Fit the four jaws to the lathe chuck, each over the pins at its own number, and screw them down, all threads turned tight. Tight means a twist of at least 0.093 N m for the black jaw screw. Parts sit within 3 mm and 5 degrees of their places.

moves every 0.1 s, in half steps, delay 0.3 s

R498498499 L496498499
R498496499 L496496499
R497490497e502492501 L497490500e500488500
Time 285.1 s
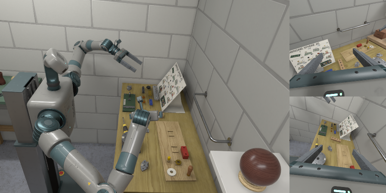C533 R518688488518553583597479492128e476706374 L501670597586543473471498404129e382671667

R497480497e500482500 L497480500e500478500
R497468497e500472500 L497468500e502468501
R497460497e500462500 L497458497e503458500
R498450499e502454501 L497450497e498446499
R498442499e503448503 L497442497e495434496
R498438499e505446504 L496438499e494432495
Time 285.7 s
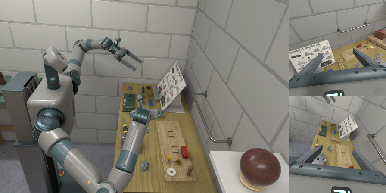C533 R518685488518553583597479492128e476703374 L501667597586543473471498404129e382668667

R497446497e503452503 L496446499e497442497
R497450497e502454501 L496452499e500450500
R498448499e502452501 L498450499e500448500
R498452499e500456500 L498452499e503454500
R496456499e502458501 L497454497e501454498
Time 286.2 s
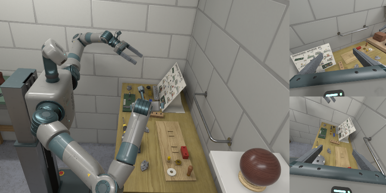C533 R518673488518553583597479492128e477692375 L501655597586543474471498404129e381655666

R497460497e502464501 L496460499e500458500
R497458497e500462503 L496458499e500456500
R498452499e500456503 L496452499e500452500
R497450500e500452500 L497450497e503450500
R498452499e500454500 L497450497e501450498
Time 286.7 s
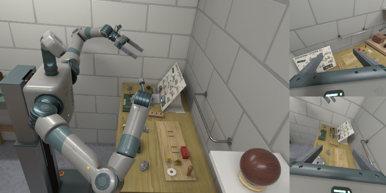C533 R518662488518553583597479492128e477682375 L501645597586543473471498404129e381645666

R497456497e500460500 L497456497e500454500
R497456497e500460500 L496456499e500454500
R497452497e502456501 L496452499e500450500
R497450497e502454501 L496452499e500450500
R497452497e502456501 L496452499e500450500
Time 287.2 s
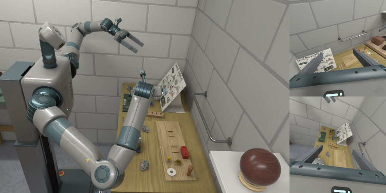C533 R518652488518553583597479492128e477672375 L501634597586543473471498404129e381634666

R498452499e502454501 L498452499e500450500
R498454499e502456501 L498452499e501450498
R498458499e500460500 L497458497e502456501
R497456497e499458502 L496456499e502454501
R497448497e500452500 L496448499e500448500
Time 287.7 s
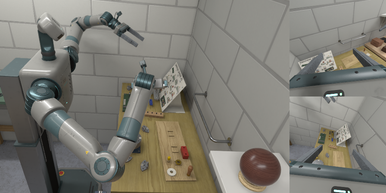C533 R518642488518553583597479492128e477661375 L501624597586543473471498404129e381624666

R497448497e502452501 L496450499e500448500
R497450497e502454501 L496450499e500450500
R497452497e502456501 L496452499e500450500
R497452497e502454501 L497452497e500450500
R496456499e500458500 L497456497e503454500
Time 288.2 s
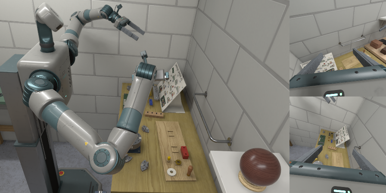C533 R518631488518553583597479492128e477651375 L501613597586543473471498404129e381614666

R496464499e497464500 L497464497e506466502
R498474499e497474500 L496474499e507478504
hold
hold
R497498497
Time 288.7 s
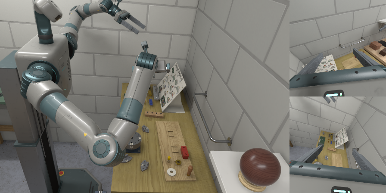C533 R518621488518553583597479492128e476641375 L501604597586543473471498404129e382604667

hold
L496496499
hold
hold
B499500494
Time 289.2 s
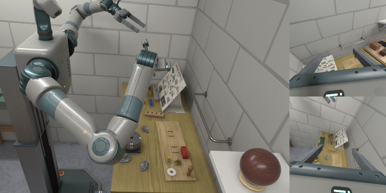C533 R518620488518553583597479492128e476639374 L501602597586543473471498404129e382603667

B498500480
B496499464
B494499450
B492499440
B491498434
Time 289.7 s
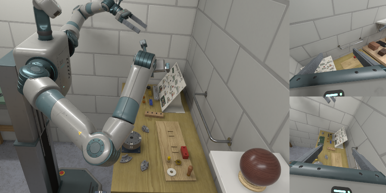C533 R517620483522553582597479488128e472639372 L504602592585543470467498405129e386603667

B491498432
B492499435
B493499441
B494499451
B496500465
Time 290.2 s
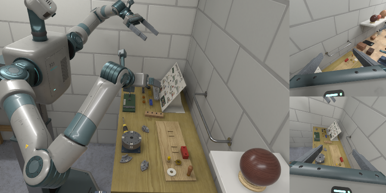C533 R504620448540553575591479465128e437639352 L517602557576543451446499416129e419603659

B498500481
hold
hold
hold
hold
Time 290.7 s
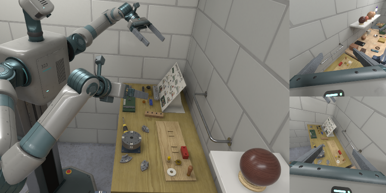C533 R493620430550553569586479453128e409639344 L521602537568543441435499424129e441603649

hold
R499510502499500502460 L496510499502504501460
R503524505496500502460 L500526497505508504460
R511552515492498504470 L510552498508514506467e504504498
R519578521488496505500 L518580497509520511500e504504498
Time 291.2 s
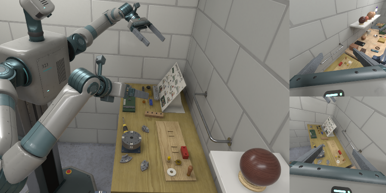C533 R494620431550553568586479453125e410639344 L522602538568543441435498424127e441603649

R527608530483496511500 L524610497510524513500e510516498
R531630534478496513500 L524632497510528513500e519532495
R534642537477496515500 L523646498510528513500e517528499
R535646540476494513500 L516652500508526509500e519532495
R533646538477494515500 L507656501506524508500e519532495
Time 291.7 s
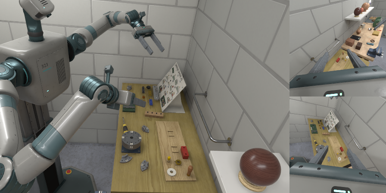C533 R498636435546561565588480457080e413643346 L525619536556551435425498433081e442606649

R530646539477494515500 L502654501505522504500
R530646536477494515500 L496654502505522504500
R530648536477494512500 L493654502503520503500
R530648536477494512500 L492652501502520501500
R530646536478496513500 L489652501501518498500
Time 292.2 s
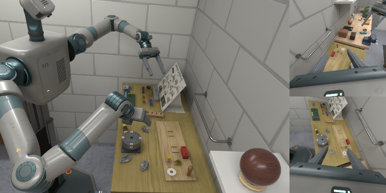C533 R507670444535577554592484465080e423652356 L529654536539558428414495450081e446611648

R528646534478494513500 L484652500501518498500
R527646533477494515500 L480652502501518498500
R525646532476494513500 L479652500500518497500
R525644532476494513500 L476652501501516496500
R524642528476494513500 L474650499500516494500
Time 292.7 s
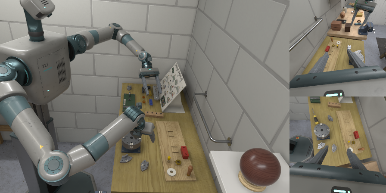C533 R514704453523588542595489472080e434661370 L528689536527559424407495463081e451625647

R521634525477492515500 L473648498500516494500
R516618519478494513500 L471644497500516494500
R510598513483494511500 L471638497500516494500
R505574507486496507500 L474620497500514494500
R500554503490496505500 L478600495500512497500
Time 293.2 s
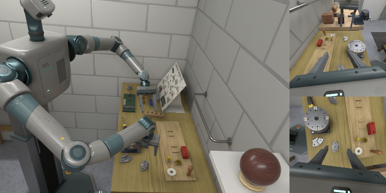C533 R520737460509596526598496479080e444668389 L523724536518557420403497476081e452647642

R498532499 L484576494500508497500
R497516497497500500500 L490556497501506498500
L493532499501504498500
L497514500
hold
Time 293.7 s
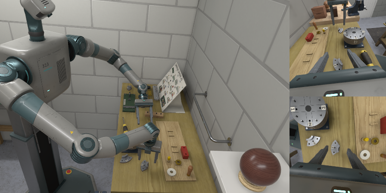C533 R522752461503598518598500482080e449671403 L518748536512555418401500486081e448669634

hold
hold
hold
hold
hold
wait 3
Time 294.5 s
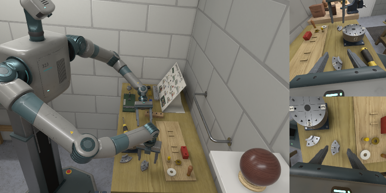C533 R522752461503598517598500482080e449672403 L518752536511556418401500487081e448673632

R497496497 L494496498
R495494496
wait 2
R497498500 L498496499
hold
L498498499500500500460
L497500500502496501460
L497500500504490501465
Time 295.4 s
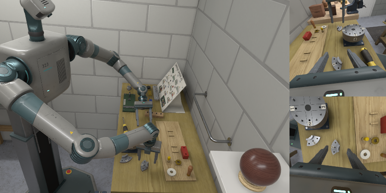C533 R522751461503598517598500482080e449671402 L518751536511556418401500487081e448672633

L497502503509478502500
L499506507512468505500
L499508510512462505500
L501508508512460502500
L501514508510466501500
